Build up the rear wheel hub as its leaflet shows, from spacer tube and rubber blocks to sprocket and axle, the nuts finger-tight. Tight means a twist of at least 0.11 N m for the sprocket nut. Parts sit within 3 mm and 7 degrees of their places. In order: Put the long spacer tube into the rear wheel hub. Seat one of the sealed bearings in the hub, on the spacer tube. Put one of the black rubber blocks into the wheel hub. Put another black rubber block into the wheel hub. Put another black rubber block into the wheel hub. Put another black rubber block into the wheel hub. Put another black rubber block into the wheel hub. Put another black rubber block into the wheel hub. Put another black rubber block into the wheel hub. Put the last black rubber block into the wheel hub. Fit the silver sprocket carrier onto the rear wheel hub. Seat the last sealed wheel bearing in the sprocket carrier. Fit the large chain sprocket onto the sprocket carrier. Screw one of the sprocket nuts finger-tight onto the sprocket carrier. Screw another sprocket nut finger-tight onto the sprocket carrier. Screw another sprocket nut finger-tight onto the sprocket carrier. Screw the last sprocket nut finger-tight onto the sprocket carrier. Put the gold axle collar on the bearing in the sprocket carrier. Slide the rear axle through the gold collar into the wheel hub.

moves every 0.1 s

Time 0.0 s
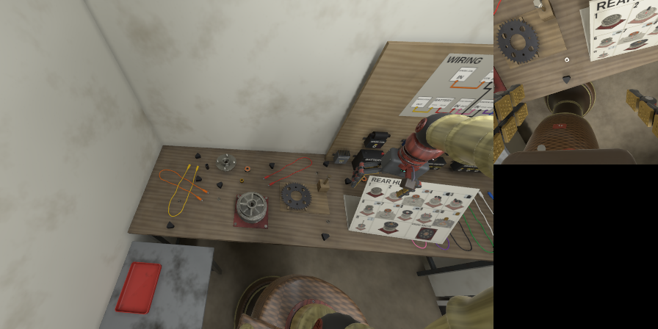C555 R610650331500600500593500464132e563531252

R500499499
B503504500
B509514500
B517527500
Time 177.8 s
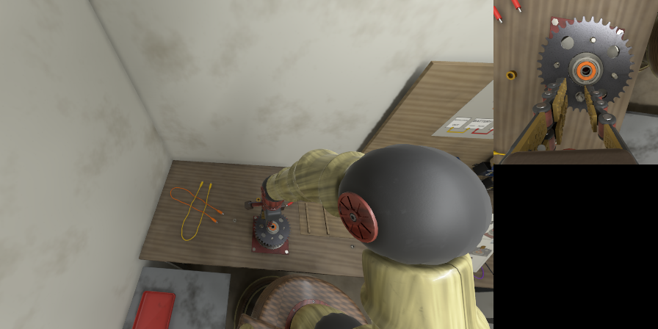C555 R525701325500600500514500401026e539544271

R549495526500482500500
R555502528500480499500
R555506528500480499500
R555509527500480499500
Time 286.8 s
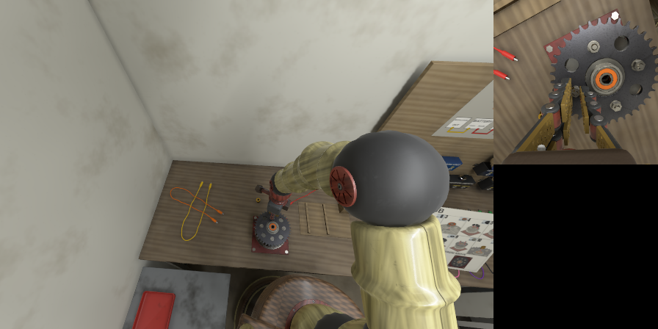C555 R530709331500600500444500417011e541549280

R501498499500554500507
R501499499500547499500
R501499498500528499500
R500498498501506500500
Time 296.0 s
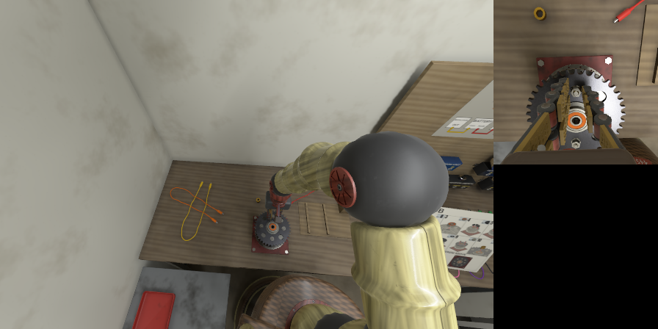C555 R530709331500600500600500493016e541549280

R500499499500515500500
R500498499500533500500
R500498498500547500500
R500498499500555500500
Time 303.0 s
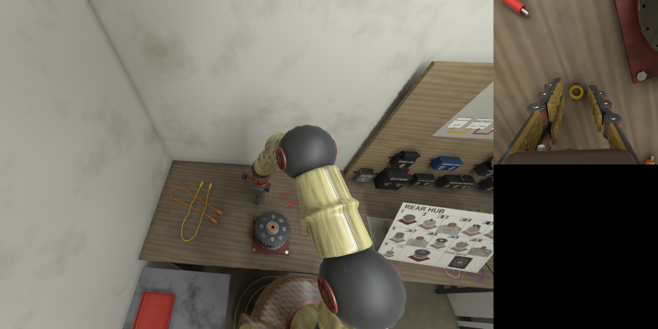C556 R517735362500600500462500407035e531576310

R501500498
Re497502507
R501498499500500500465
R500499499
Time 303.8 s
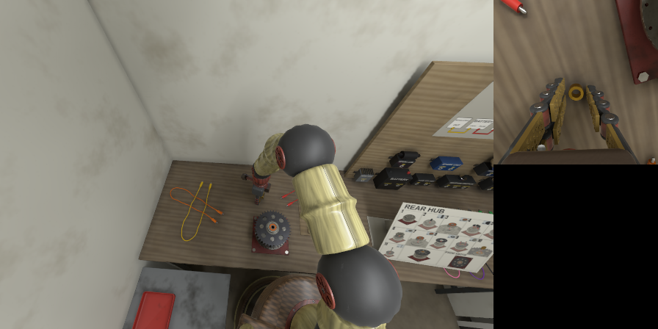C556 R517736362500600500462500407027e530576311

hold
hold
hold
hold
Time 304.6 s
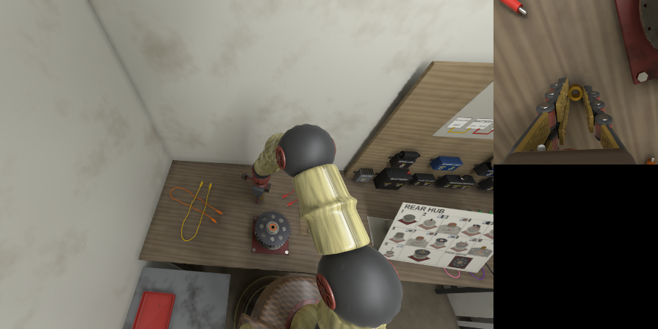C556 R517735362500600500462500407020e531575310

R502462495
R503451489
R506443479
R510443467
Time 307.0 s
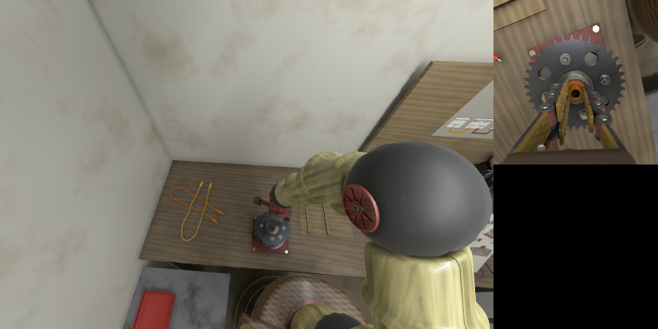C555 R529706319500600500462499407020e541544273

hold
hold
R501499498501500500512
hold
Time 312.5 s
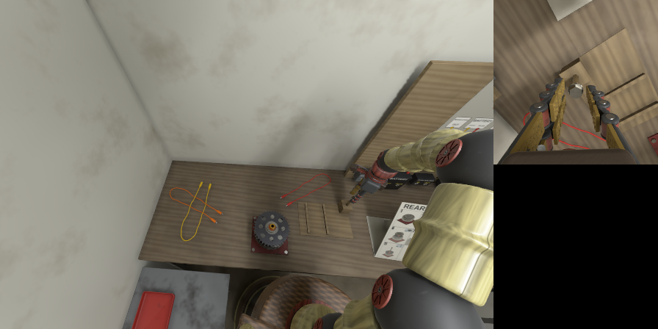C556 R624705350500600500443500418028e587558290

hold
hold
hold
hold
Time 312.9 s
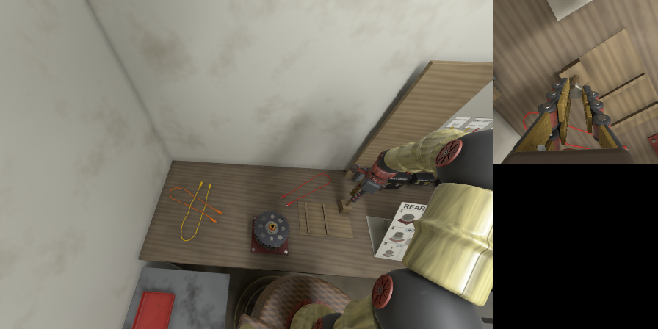C556 R624705350500600500443500418017e587558290

hold
hold
hold
R500491499
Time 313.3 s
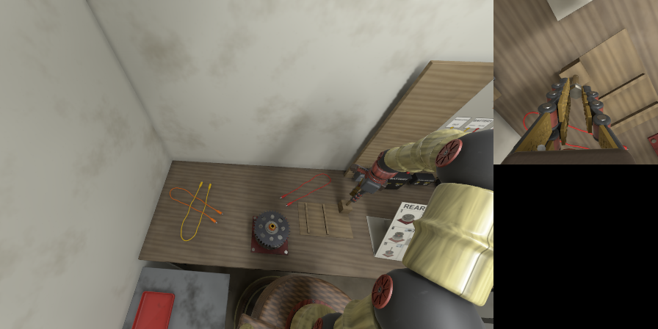C556 R624705350500600500443500418016e587558290

R500482499
R500475499
R499473499
R499471499
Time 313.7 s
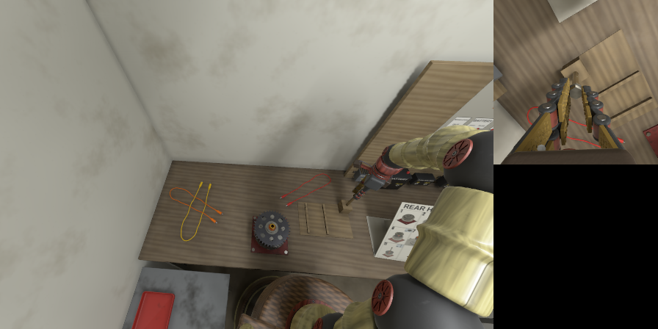C556 R624696350500600501443500418016e584554286

R497471499
R486472495
R472474490
R460476486
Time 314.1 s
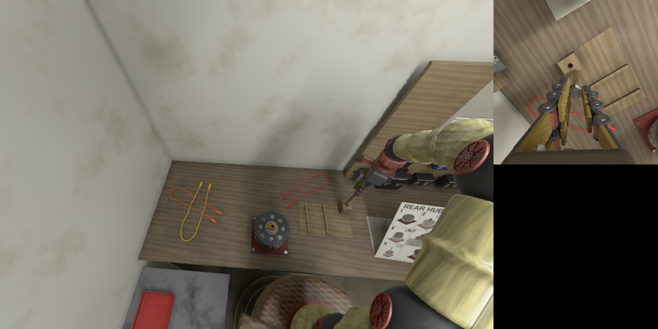C556 R618685348500600501443500418016e578547279

R453478483
R449481483499500500500
R449484483
R449487483
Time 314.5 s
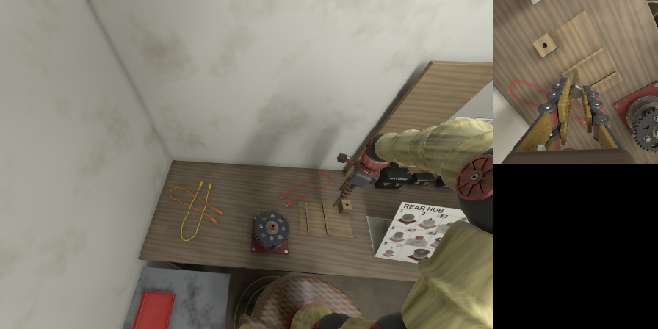C555 R597677342501600500443501418016e566539269

R450488482
R449488481
R449488481
R449489481
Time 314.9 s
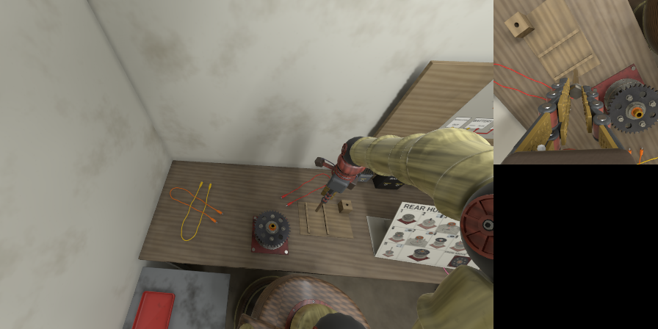C555 R575673334501600500443501418016e556535258

R449490482
R449490482
R449491482
R448493481
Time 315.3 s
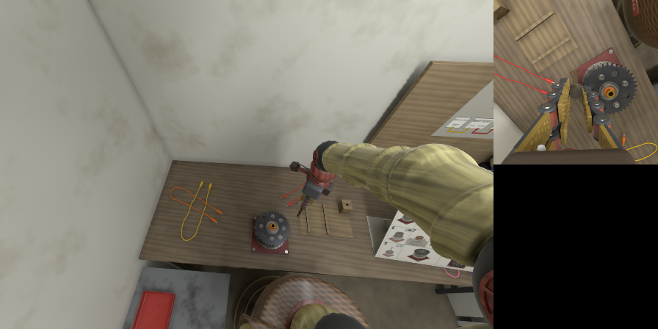C555 R553669328501600500443501418016e551532248

R449495481
R454497483
R462501486
R474505491
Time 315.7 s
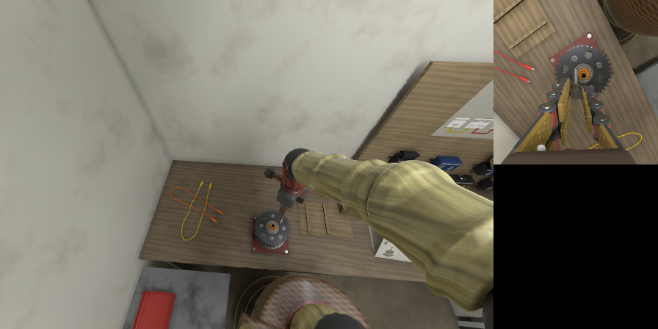C555 R533669321501600500443501418016e548532243

R486508495
R495505497
hold
hold
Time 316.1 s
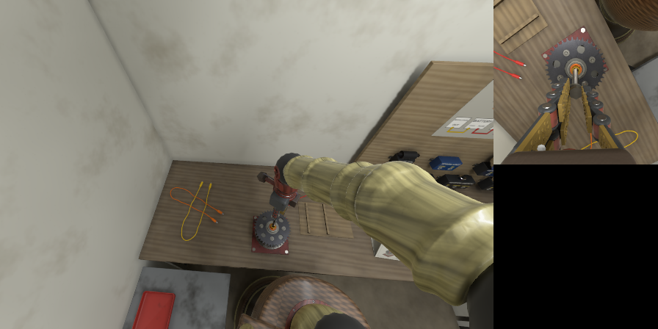C555 R529671320500600500443500418016e547532244

hold
hold
hold
hold
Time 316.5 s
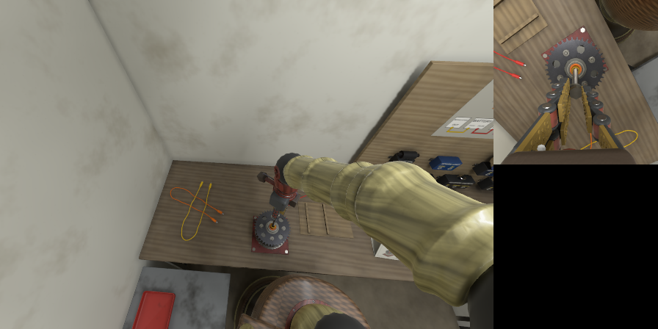C555 R529671320500600500443500418016e547532245

hold
hold
R501498498
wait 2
R501501499
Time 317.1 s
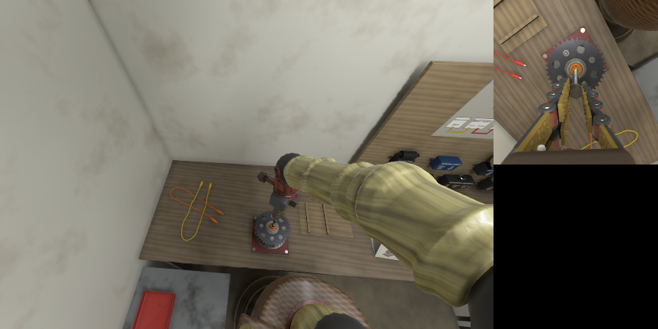C555 R529671320500600500443500418016e547532245

R501505499
R500506499500500501500
R500505498
hold
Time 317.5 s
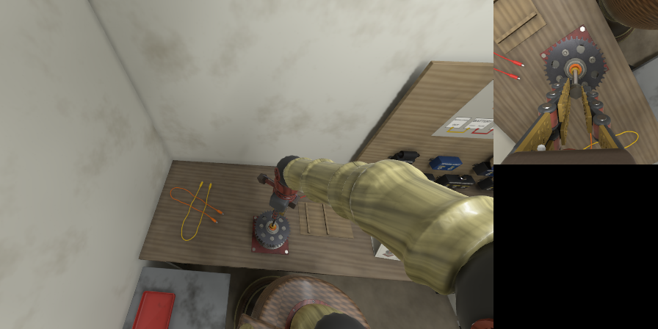C555 R529674320499600500443499418016e547533246

hold
hold
R501504499
R501511499
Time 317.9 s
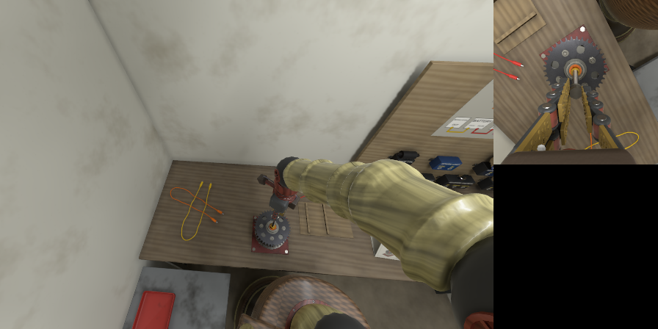C555 R529676320499600500443499418016e547533248

R501514499
R501514499
R501514498
R501516498
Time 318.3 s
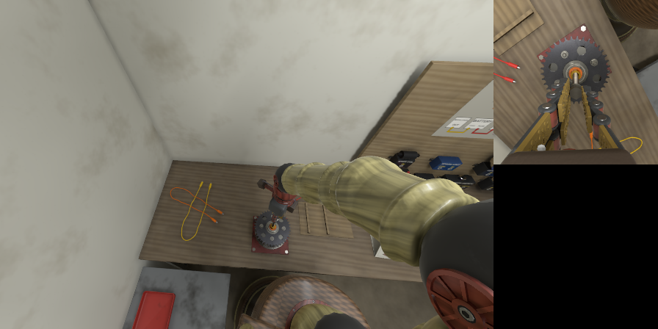C555 R529683320499600499443499418016e546535253

R500518498
R500520498
R501523498
R501524499
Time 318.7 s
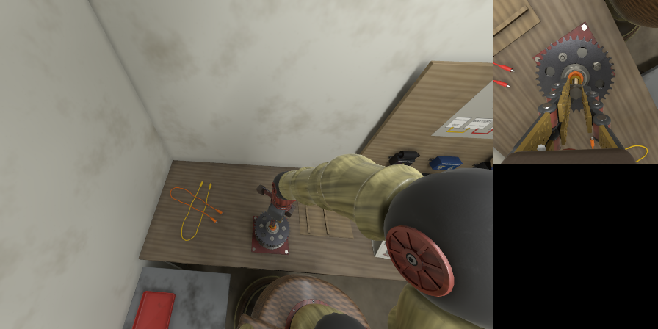C555 R529693320499600499443499418016e544538260

R500524498
R500522498
R501517498
R501509499
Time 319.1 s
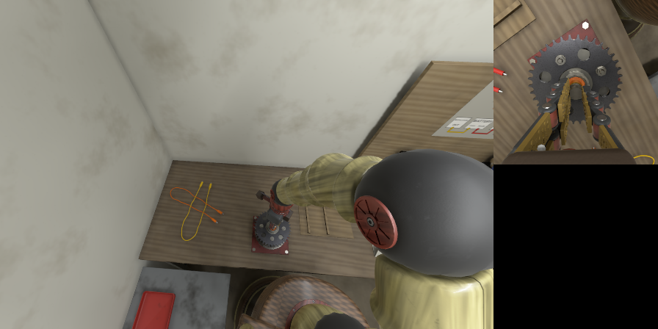C556 R529703319499600499443499418016e542543269

R501503498
hold
hold
R500499499500500500520
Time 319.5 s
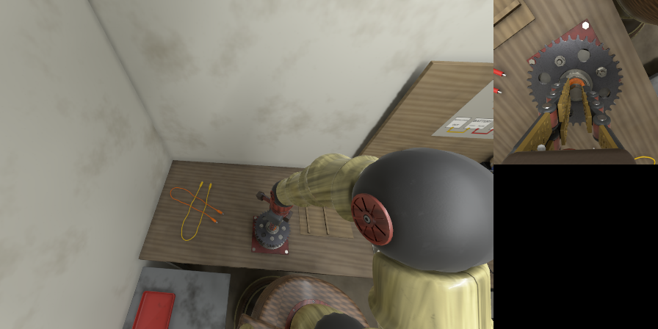C555 R529703320499600500443499418016e542543270

hold
hold
hold
hold
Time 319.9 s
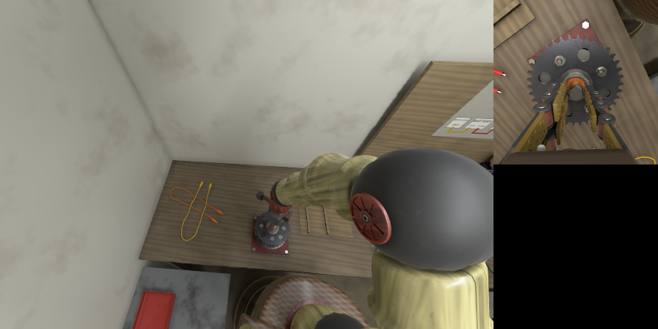C555 R529704320499600500443499418029e541543270

hold
hold
hold
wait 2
R501490499500500500539
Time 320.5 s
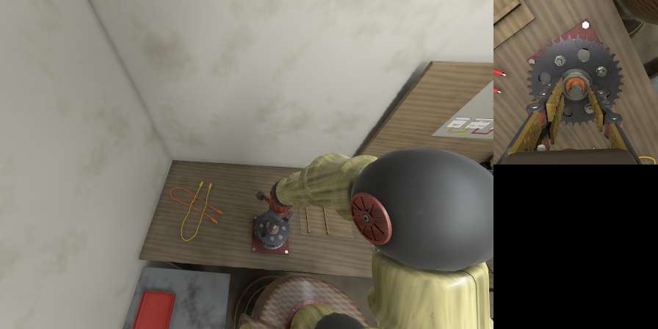C555 R529704320499600500443499418036e542543270

R501479499
R501467499
R501459498500500499500
R500455499
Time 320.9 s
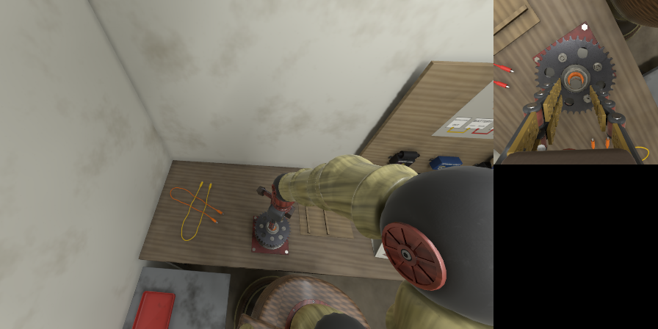C555 R529691319500600500443500418045e544538259

R500457500
R500466500
R500477500
R500488499
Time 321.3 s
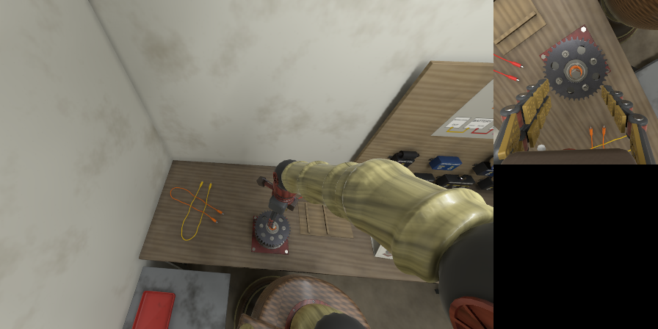C555 R529677320500600500443500418076e546533249

R501495499500500500500
hold
hold
hold
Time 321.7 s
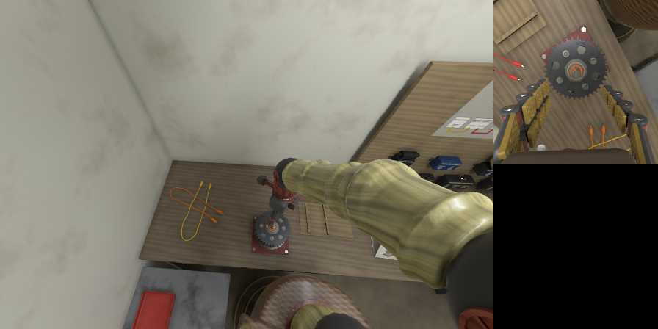C555 R529676320500600500443500418075e547533248

hold
hold
hold
hold
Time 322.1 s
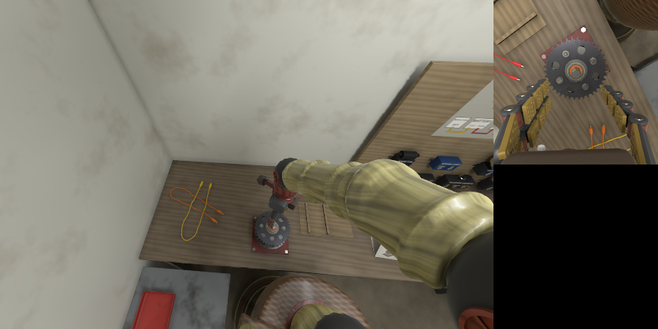C555 R529676320500600500443500418075e547533248

hold
hold
hold
hold
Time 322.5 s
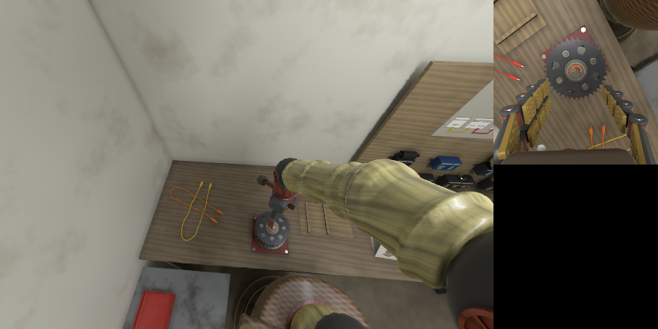C555 R529676320500600500443500418075e547533248

done
